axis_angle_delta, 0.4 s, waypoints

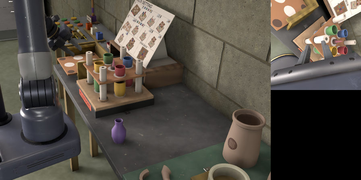R 314 284 214, 68 -8 -73, 65 -39 65, 34. Base. Camera -187 -949 760, 48 72 -49, 84 -54 3

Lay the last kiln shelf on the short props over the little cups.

position: -2.0 11.1 -7.2; rotation: -0.45 -0.88 0.16 27.8
base: 0.0 0.0 0.0
